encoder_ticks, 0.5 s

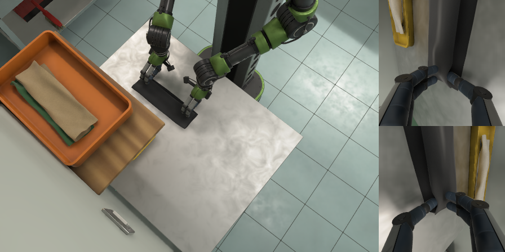R joints -26 -15 86 -1 -69 27, 400 -111 851, 67 0 -75, 75 0 67, 15, tips 0 -17 145, 12 15 146, -12 16 146. L joints -26 -16 86 -1 -69 26, 397 113 850, 67 0 -75, -75 0 -67, 16, tips 0 18 145, 12 -15 146, -12 -15 146. Torso joints 843. Base. Camera 726 415 2141, -21 -19 -96, -66 75 0
1747,1877,3024,2036,1260,2355,15,0,-17,145,12,15,146,-12,16,146,1751,1870,3028,2040,1266,2348,16,0,18,145,12,-15,146,-12,-15,146,843,0,0,2048

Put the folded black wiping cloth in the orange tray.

1741,1868,3041,2036,1252,2361,30,0,-25,146,12,24,146,-12,23,146,1748,1860,3045,2040,1258,2352,31,0,24,145,12,-24,147,-12,-24,146,843,0,0,2048
